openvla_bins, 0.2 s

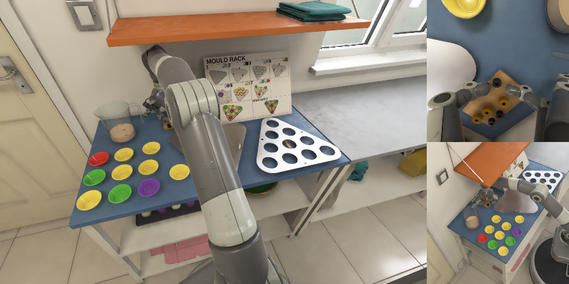R -205 -89 883, 0 74 67, -81 -40 44, 28, tips 0 -27 158, 30 122 160, 0 24 160, -30 122 160. Base. Head -31 42. Camera 1320, 0 -74 -67

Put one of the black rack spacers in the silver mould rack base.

128 135 135 128 128 128 46 128 128 128 128 128 128 128 128 128 128 128 128 128 128 128 128 128
